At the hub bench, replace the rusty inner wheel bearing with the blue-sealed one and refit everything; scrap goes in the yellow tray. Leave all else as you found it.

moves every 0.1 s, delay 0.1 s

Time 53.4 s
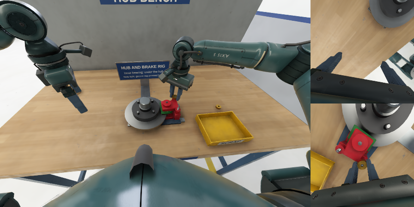C546 R519585337500600499415501553025e587528306 L430563312500600500557500418110e373523267 E495546

R500500499501445500500
R500500499500445500500
R500500499500445500500
R500500499500445500500
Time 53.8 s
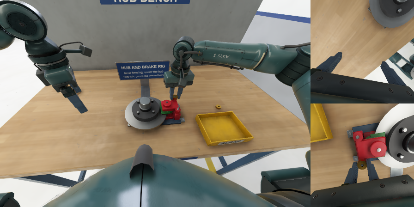C546 R519585338500600500404500473025e587530307 L431563312500600500557500418110e373523267 E495546

R500500499500449499500e502499499
R500500499500468499500
hold
R500500499501498500500
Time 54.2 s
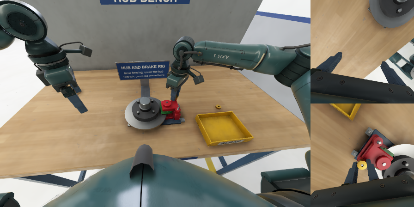C546 R519585338500600500443500418025e587530307 L431563312500600500557500418110e373523267 E495546

hold
hold
R500500499500523500517
R500500499500547500500
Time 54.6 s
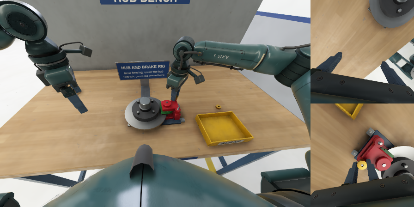C546 R519585337500600500444500417025e587530306 L431563312500600500557500418110e373523267 E495546

R500500500501555500500
R500500500501555500500
R501500500500555501500e500494499
R500500500500555501500
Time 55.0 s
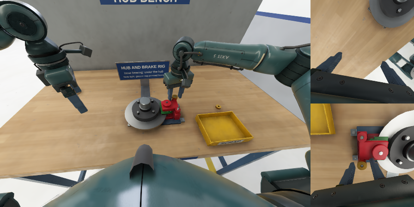C546 R519585337500600500402500478042e587530307 L431563312500600500557500418110e373523267 E495546

R500499501500555501500
R500500500500555500500
R500500500500556500500
R500500500500555501500e501496499
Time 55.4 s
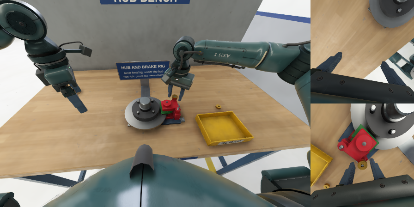C546 R519585337500600500418500558042e587528306 L430563312500600500557500418110e373523267 E495546

R500500500500555501500
R500500500500555501500
R500500500500555501500e498495500
R500500500500555500500
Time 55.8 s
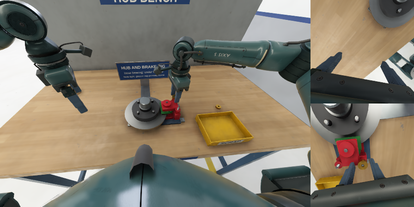C546 R519585337500600500489500599042e587527306 L431563312500600500557500418110e373523267 E495546

R500500500500555500500
R500500500500555501500
R500500500500555501500e500495499
R500500500500555501500
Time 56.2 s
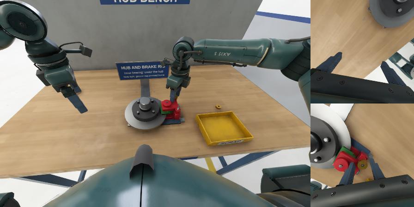C546 R519585337500600500566500575042e587525306 L431563312500600500557500418110e373523267 E495546

R500499500500555500500
R501500500500555500500
R500500501500555501500e499493499
R500500500500555501500
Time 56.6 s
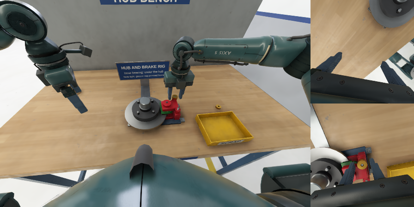C546 R519585337500600500600500501042e587523306 L431563312500600500557500418110e373523267 E495546

R500500500500555500500
R500500500500555500500
R500500500500555501500e498493499
R500500500500551501472
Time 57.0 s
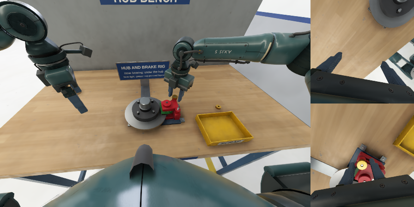C546 R519585337500600500575500434042e586521305 L431563312500600500557500418110e373523267 E495546

R499499500500532500500
R499500500500507500500
R500500500500478500500
R500500499500456500500
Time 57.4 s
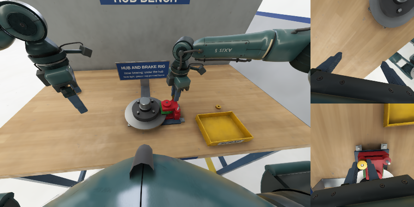C546 R519585337500600501527500404025e586519305 L430563312500600500557500418110e373523267 E495546

R500500499500447499500
R500500500500445499500
R500500500500444499500
R500499500500445499500e501502500
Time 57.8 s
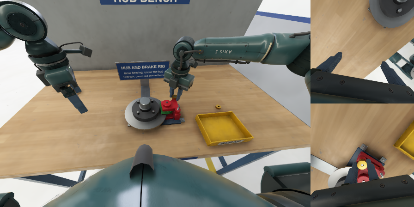C546 R519585337500600500585501447025e587522305 L430563312500600500557500418110e373523267 E495546

R500499500500445499500
R500499500500445498500
R500499500501445498500
R500499500501445498500
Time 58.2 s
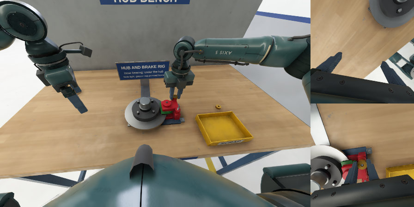C546 R519585337499600500596501528025e587524306 L430563312500600500557500418110e373523267 E495546

R500499500501445498500
R500499500501445498500e498500501
R500499500502445498500
R500499499502444499500
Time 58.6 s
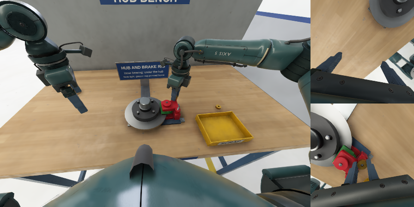C546 R519585337499600499544502590025e587526306 L430563312500600500557500418110e373523267 E495546

R500498499502444499500
R500498499502445499500
R499498499502445500500e500500500
R500498499502445500500
